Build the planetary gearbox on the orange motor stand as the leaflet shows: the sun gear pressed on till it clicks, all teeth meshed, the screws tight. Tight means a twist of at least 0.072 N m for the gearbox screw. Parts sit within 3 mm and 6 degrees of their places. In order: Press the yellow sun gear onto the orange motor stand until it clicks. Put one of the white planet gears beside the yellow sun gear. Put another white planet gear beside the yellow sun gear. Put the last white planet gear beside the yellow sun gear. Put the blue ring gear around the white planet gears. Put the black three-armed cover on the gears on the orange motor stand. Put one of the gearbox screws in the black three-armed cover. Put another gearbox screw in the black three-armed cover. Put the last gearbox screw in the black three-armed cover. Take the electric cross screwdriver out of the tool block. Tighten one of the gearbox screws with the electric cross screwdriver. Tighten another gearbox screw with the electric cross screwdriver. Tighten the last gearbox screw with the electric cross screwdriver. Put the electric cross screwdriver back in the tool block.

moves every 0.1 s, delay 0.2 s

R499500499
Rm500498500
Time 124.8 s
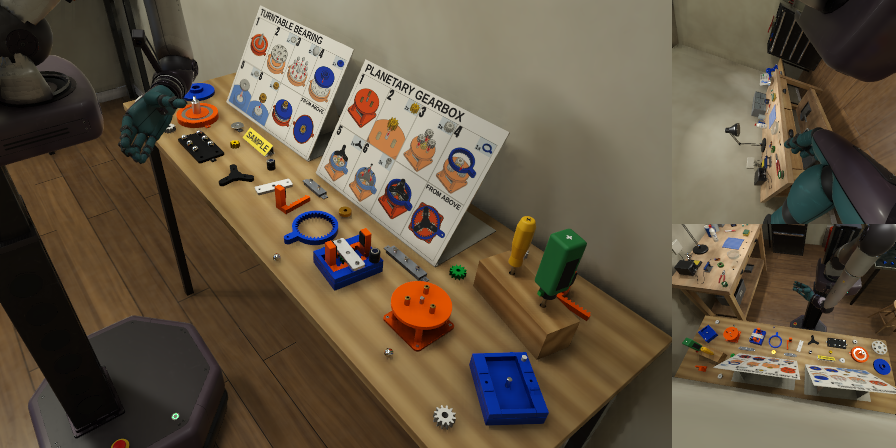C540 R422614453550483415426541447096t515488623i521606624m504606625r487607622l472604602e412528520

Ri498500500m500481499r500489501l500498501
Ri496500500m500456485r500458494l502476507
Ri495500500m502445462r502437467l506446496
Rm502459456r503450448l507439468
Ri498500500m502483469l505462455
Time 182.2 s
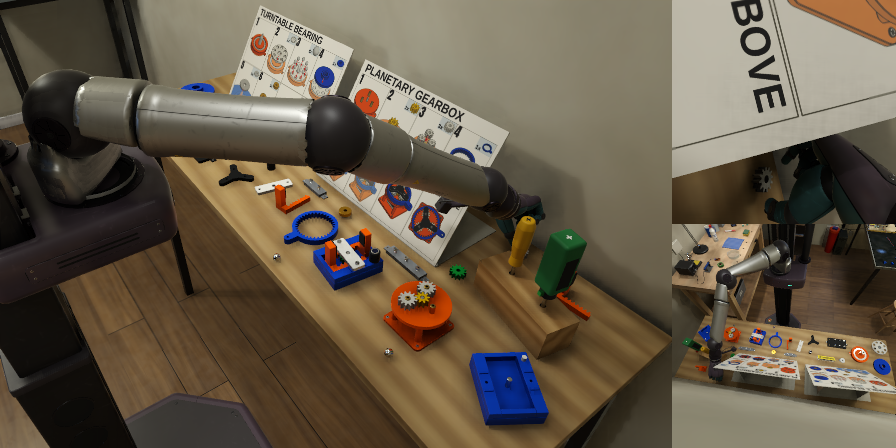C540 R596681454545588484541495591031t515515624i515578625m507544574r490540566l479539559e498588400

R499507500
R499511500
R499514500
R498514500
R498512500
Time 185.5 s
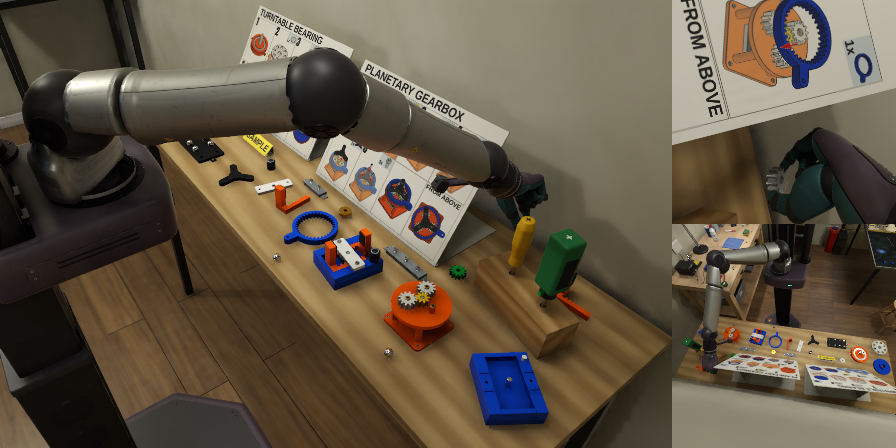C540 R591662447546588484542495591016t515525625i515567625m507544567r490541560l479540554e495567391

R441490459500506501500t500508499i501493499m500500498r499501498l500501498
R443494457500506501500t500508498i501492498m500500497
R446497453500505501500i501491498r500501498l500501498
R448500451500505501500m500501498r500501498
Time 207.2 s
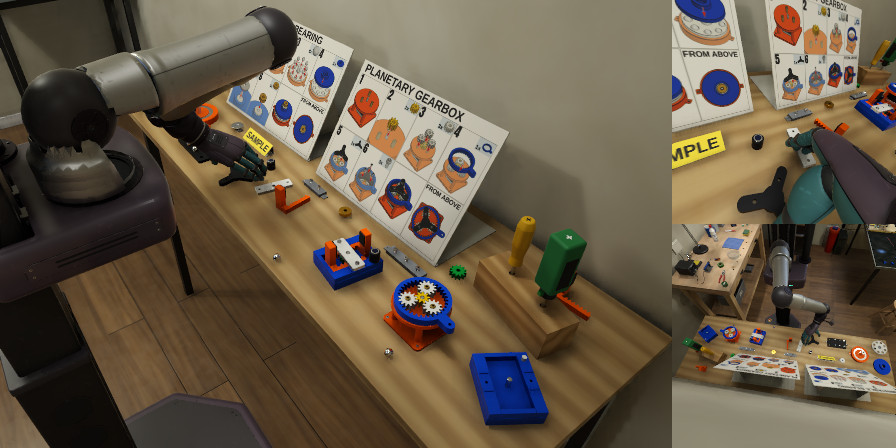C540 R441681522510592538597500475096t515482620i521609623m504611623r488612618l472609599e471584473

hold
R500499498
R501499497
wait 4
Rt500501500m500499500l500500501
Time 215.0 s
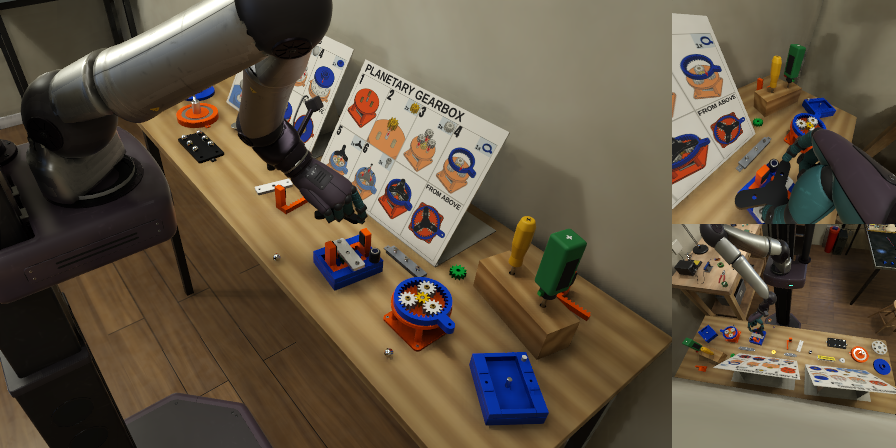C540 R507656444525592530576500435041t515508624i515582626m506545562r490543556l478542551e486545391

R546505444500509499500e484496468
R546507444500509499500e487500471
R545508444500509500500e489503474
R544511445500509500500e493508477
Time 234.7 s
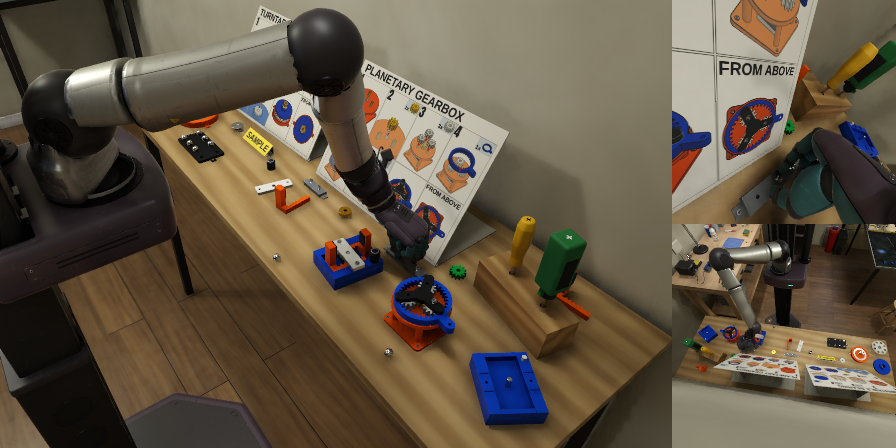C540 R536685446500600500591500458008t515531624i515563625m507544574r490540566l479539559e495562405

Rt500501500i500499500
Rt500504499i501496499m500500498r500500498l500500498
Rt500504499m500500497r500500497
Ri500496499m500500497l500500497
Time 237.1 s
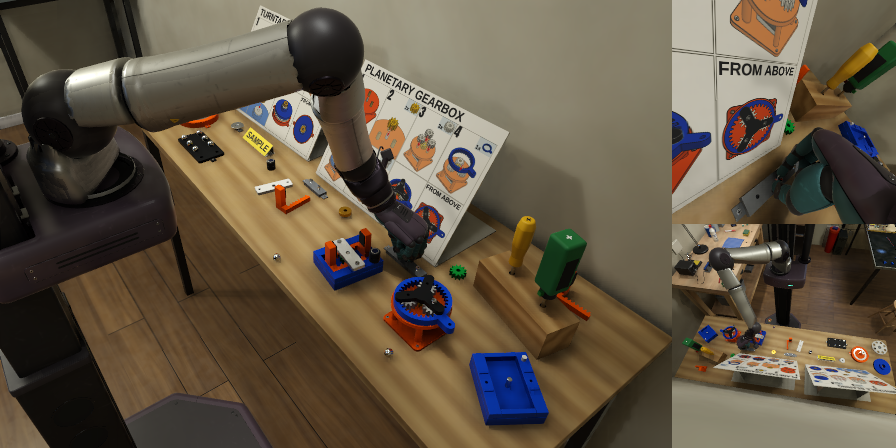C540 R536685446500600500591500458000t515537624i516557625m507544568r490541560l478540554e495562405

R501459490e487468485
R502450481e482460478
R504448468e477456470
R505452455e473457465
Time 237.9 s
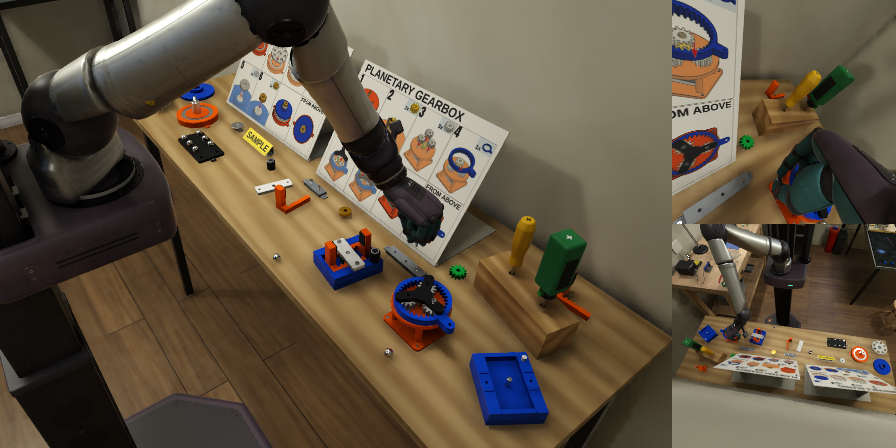C540 R538661431500600500591500458000t515537624i516557625m507544568r490541560l478540554e485543393

R504512462
R502515478
R500512491
hold
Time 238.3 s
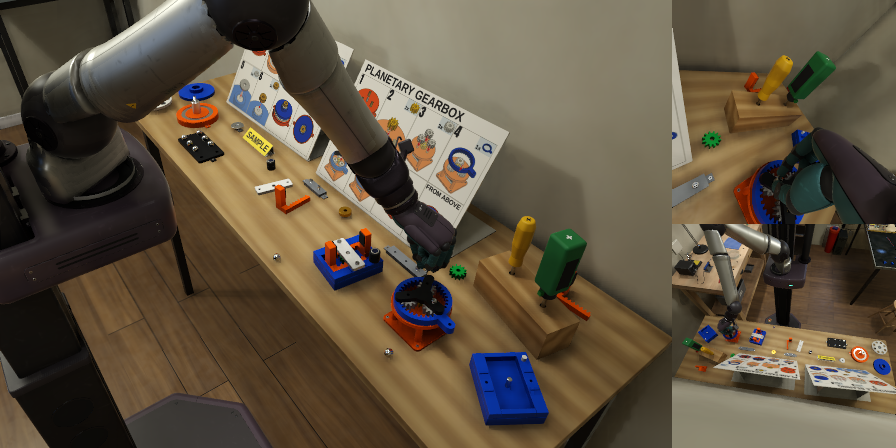C540 R540662415500600500591500458000t515537624i516557625m507544568r490541560l478540554e480540383

hold
hold
hold
hold
R499501500
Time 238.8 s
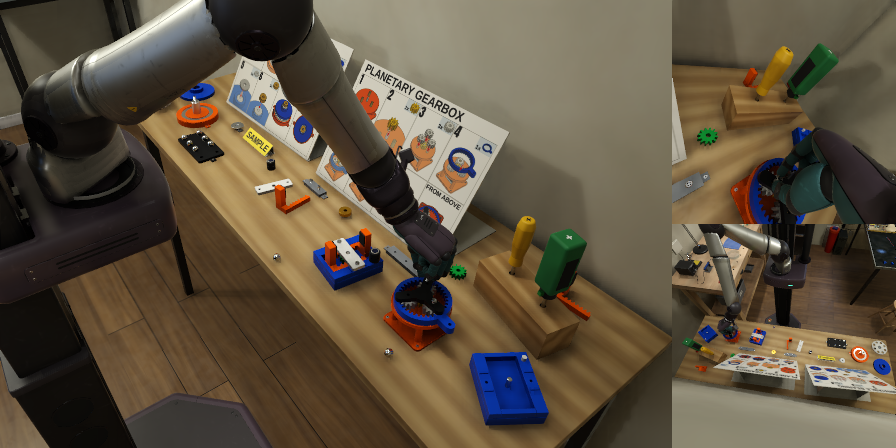C540 R541665414500600500591500458000t515537624i516557625m507544568r490541560l478540554e481542382

R500502499
R500502499
hold
hold
hold
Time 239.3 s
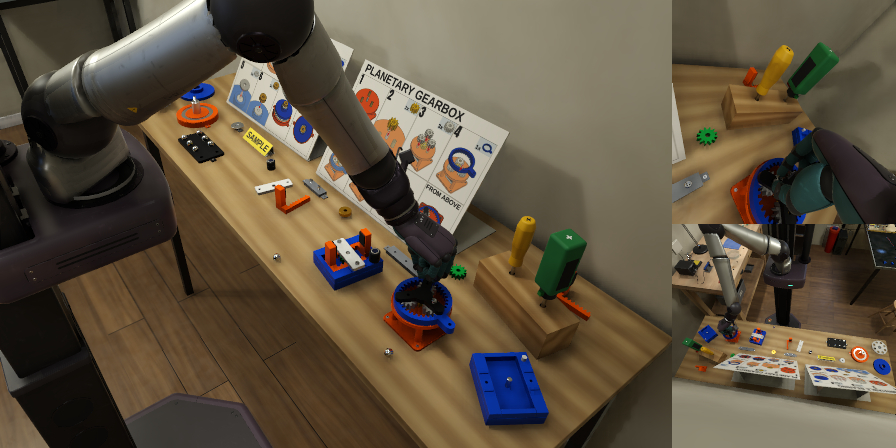C540 R541665413500600500591500458000t515537624i516557625m507544568r490541560l478540554e482542382

R498500500
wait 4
R499501500
R499503500
R499503500
hold
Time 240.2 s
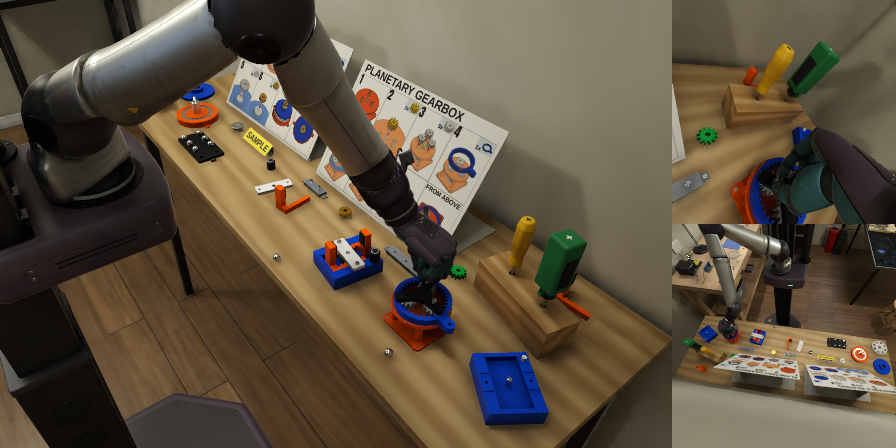C540 R541666413500600500591500458000t515537624i516557625m507544568r490541560l478540554e482543382

hold
hold
R499501500
R499503500t501502500i500498500
Rt500501500i500499500
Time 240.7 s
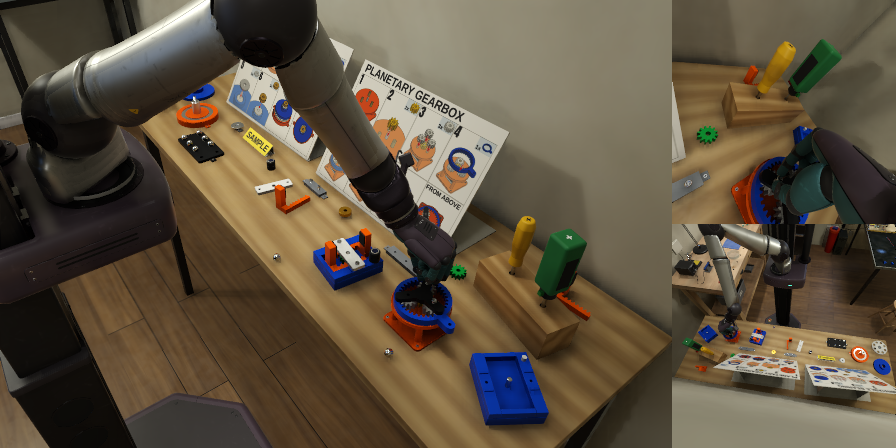C540 R541667413500600500591500458000t515537624i516557625m507544568r490541560l478540554e482543382

Rt500499500i500501500
Rt500497500i500503500
hold
Rt500498500
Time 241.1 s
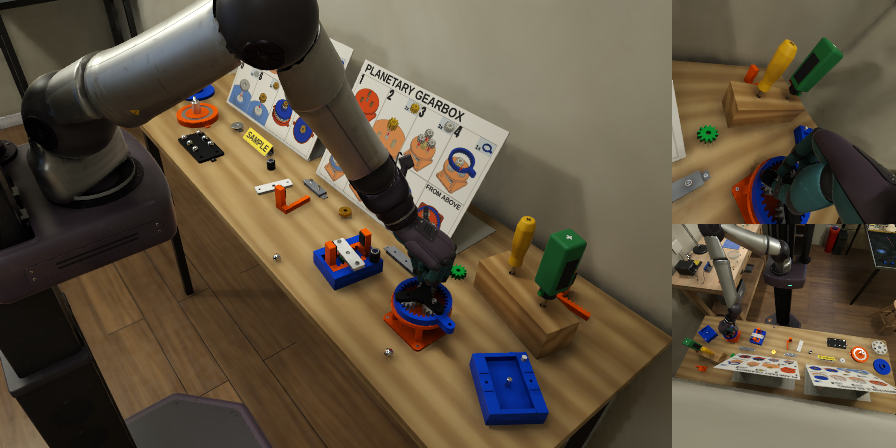C540 R541668413500600500591500458000t515536624i516558625m507544568r490541560l478540554e483544382

Rt500498500m500500502r500500502l500500502
Rt500498500i499502500m499501503r500500503
Rt500498500m499501503r500501503
Rm500500502r500500502l500500502
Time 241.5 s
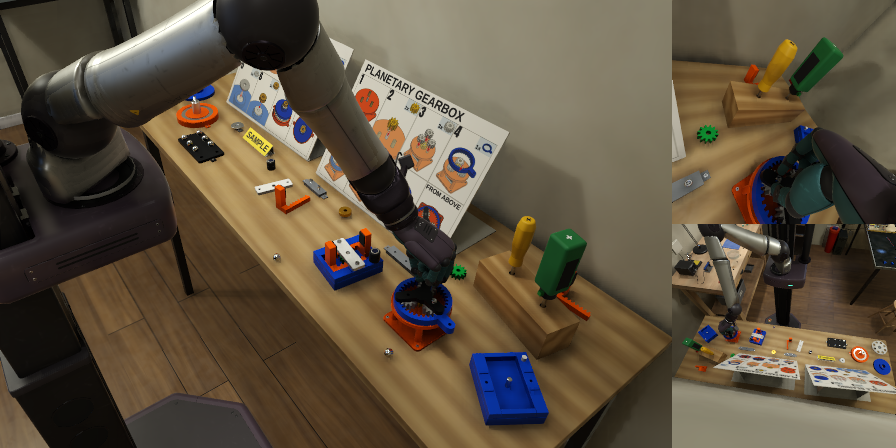C540 R541668413500600500591500458004t515533624i516561625m507544569r490541561l478540555e483544382

Rm500500502r500500502
Rm500500502
Rm500500502r500500502l501500501
Rr500499501
Rm500499501r500499501l501499501
hold
Rm500500501
R499498500
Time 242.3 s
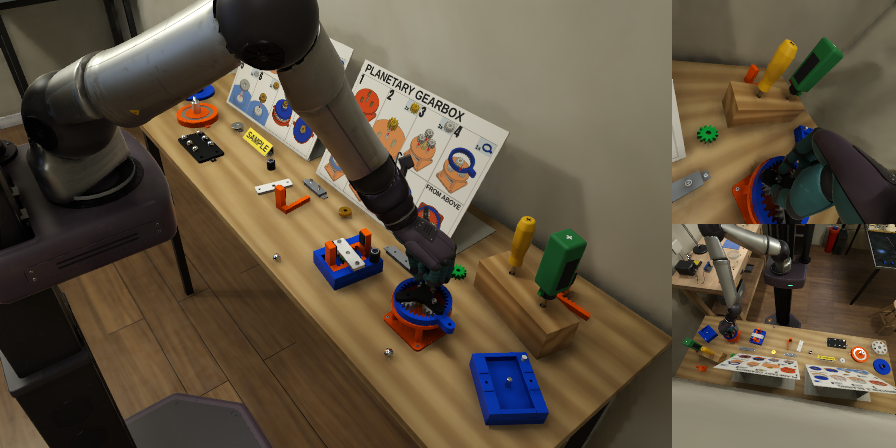C540 R541668413500600500591500458007t515532624i515562625m506543574r490540566l479539559e483544382

R499493500l500500501
R499486502500499500500
R499480512500495500500e493487503
R499479525500490500500e494487506
R499487541500483500500
R499500551500478500500
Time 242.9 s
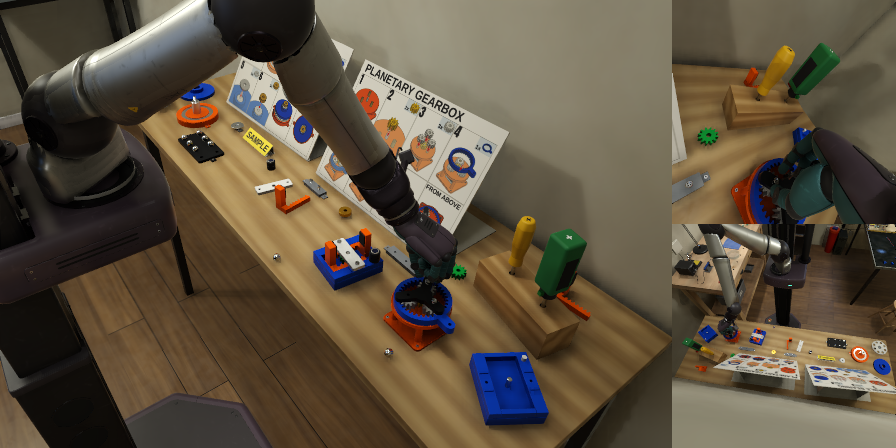C540 R541664414500600500591500459007t515532624i515562625m507544574r490540566l478539560e481542382

R499517554500475500500
R500531549500474500500
R499541538500475500500e522539505
R499545527500477500500
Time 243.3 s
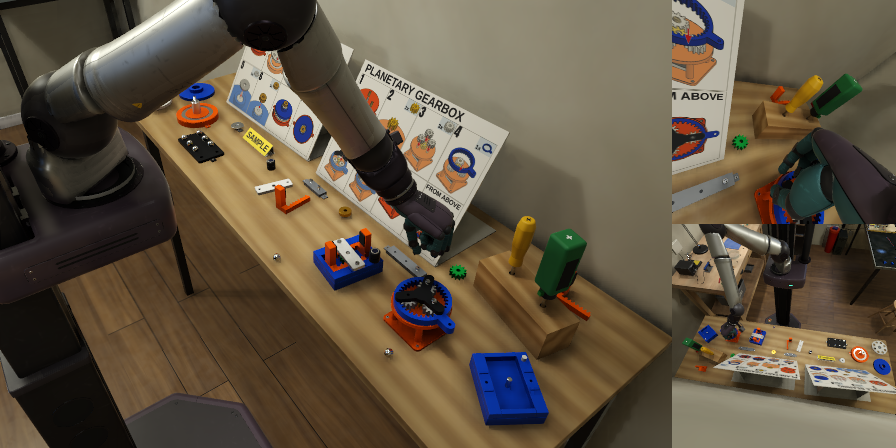C540 R541663428500600500598500479007t515532624i515562625m507544574r490540566l478539560e483542386

R498540515501483499500
R499531508501489499500
R498519503
hold
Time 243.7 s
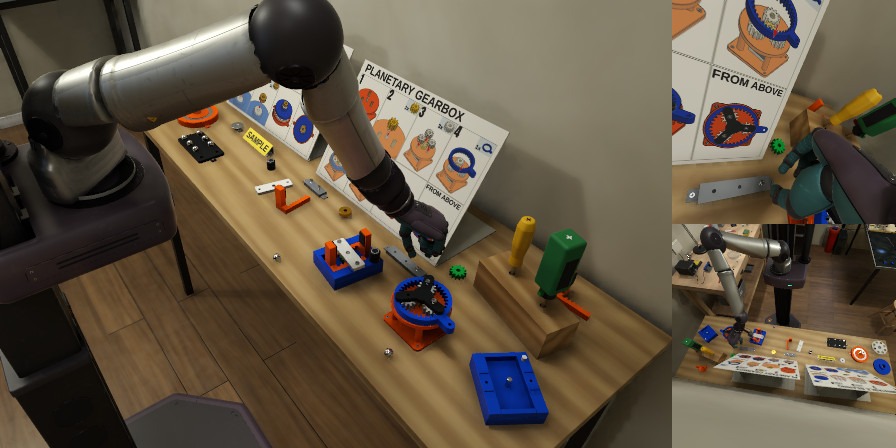C540 R541676439499600499600501504007t515531624i515562625m507544574r490540566l478539560e489553388

R499503500500499500500
hold
hold
hold
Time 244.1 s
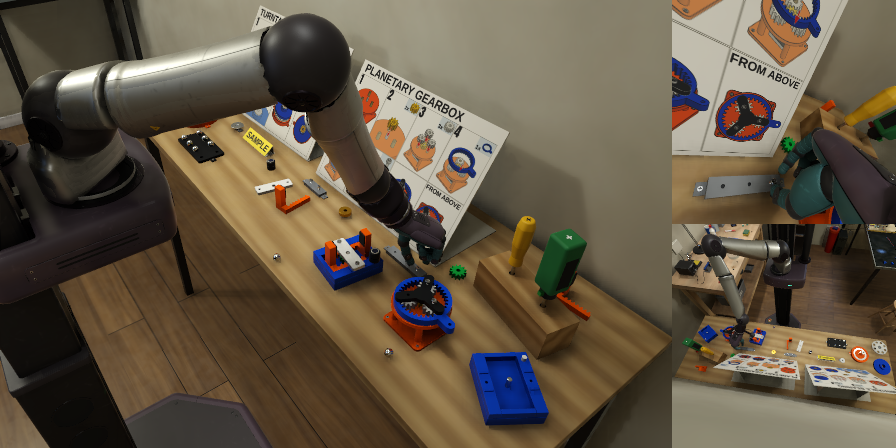C540 R541681439500600500600500509007t515531624i515562625m507544574r490540566l478539560e491558387

R499503500
R499507500
R499511500
R499511500
R499508500
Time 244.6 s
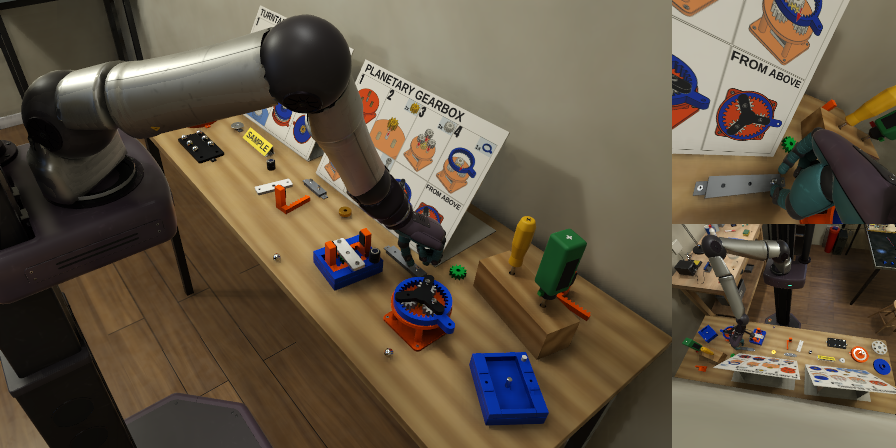C540 R541682439500600500600500509007t515531624i515562625m507544574r490540566l478539560e491559387

hold
hold
hold
hold
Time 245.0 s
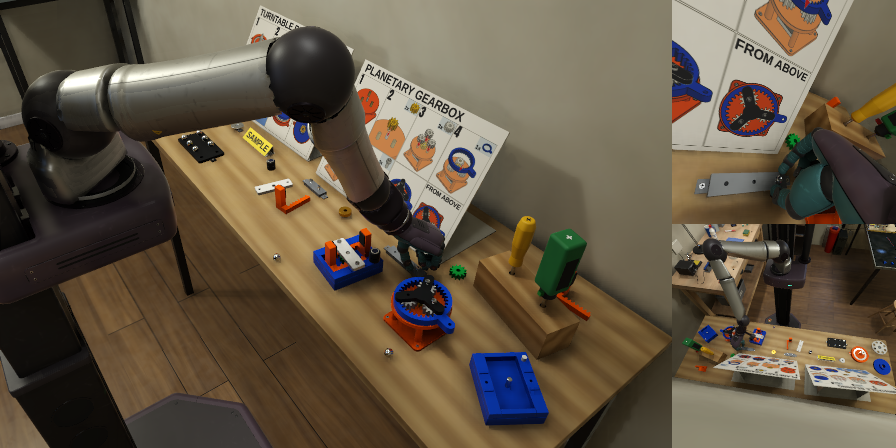C540 R541685439500600500600500509007t515531624i515562625m507544574r490540566l478539560e492562387

Rt500504500i500496500
hold
Ri501496500
Ri500497499m500500499l500500499
Rt500504499i500496499m500500497r500500497l501500498
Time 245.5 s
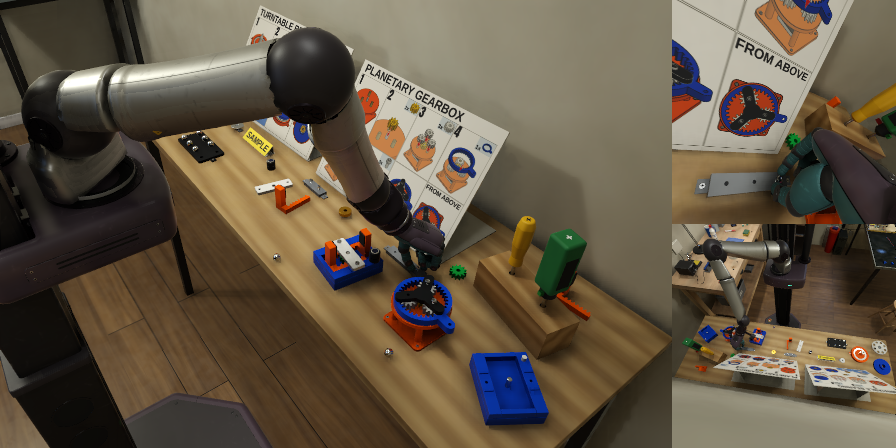C540 R541685439500600500600500509002t515535624i516559625m507544574r490540566l478539560e492562387

Ri500496499l501500497
Rm500500497r500500497
Rm500500497r500500497l500500498
Rm500500497l500500498
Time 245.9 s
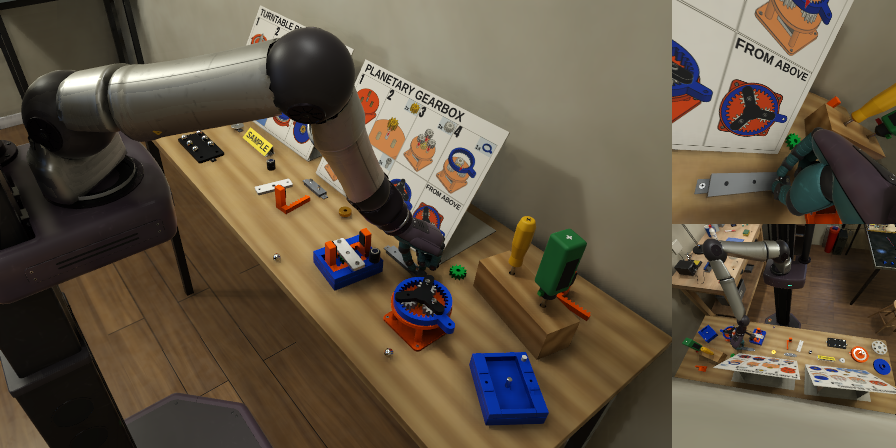C540 R541685439500600500600500509000t515536624i516557625m507544572r490540563l479539557e492562387

Rm500500497r500501498l500501498
Ri501497499
hold
hold
R499494499
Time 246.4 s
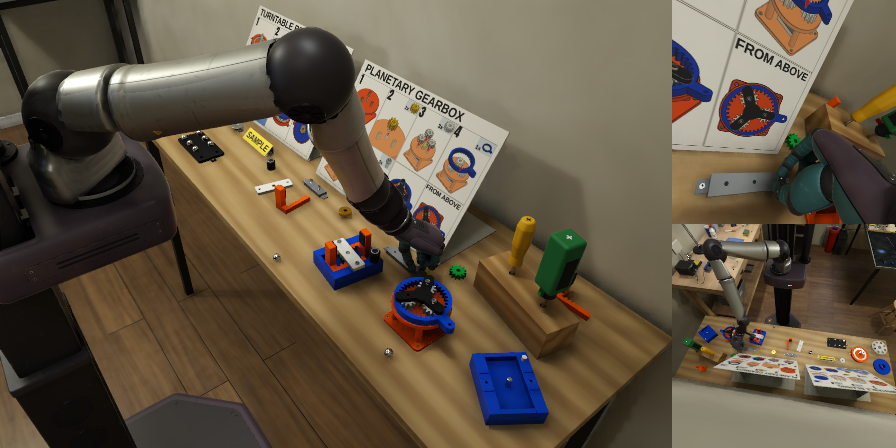C540 R541685439500600500600500509000t515536624i516557625m507544568r490541560l478540555e492562387

R499488499e497492498
R499478499
R498468498
R497454492
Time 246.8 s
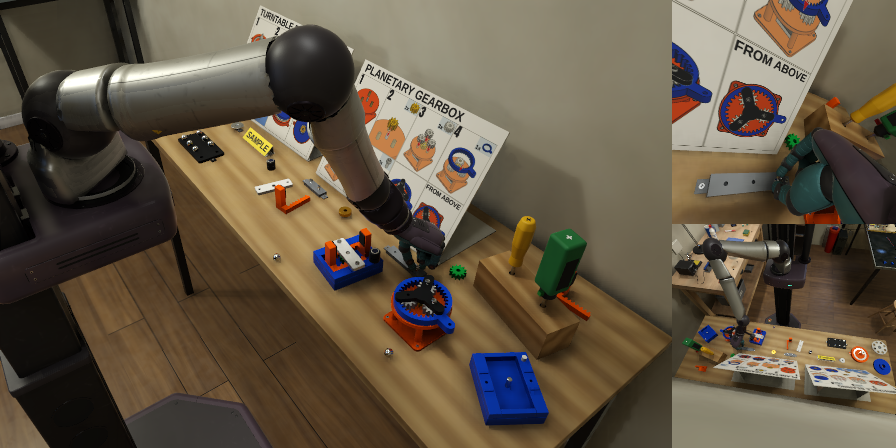C540 R541684439500600500600500509000t515536624i517557625m507544568r490541560l478541555e492561387

R494443484e473446495
R491441470
R486447457
R483463444
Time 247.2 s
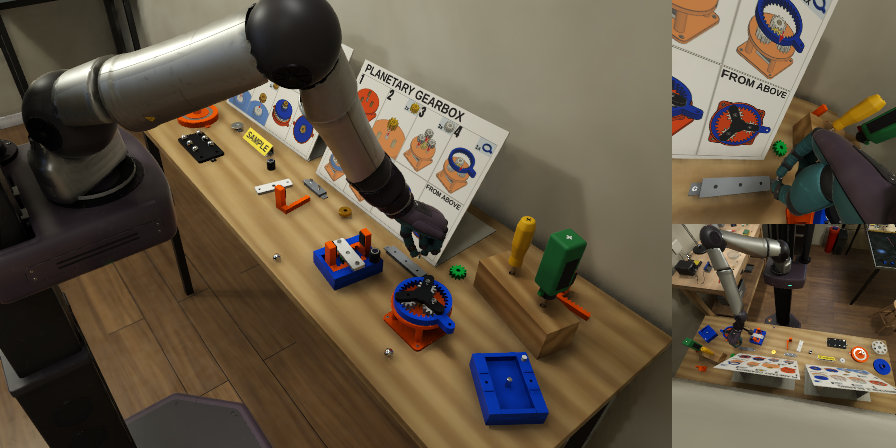C540 R541672438500600500600500509000t515536624i517557625m507544568r490541560l478541555e487549386

R480481436e464477460
R480499437t502503499i500497499r500501499e472496454
R482512445e480510453
R487518461
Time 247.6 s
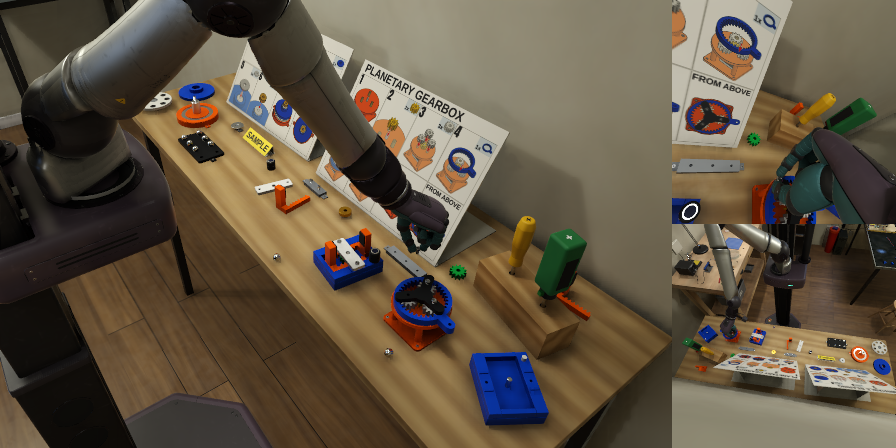C540 R536658422500600500600500509000t515536624i517557625m507544567r490541560l478541555e475535378

R492520477
R496515490
hold
Rt499503499
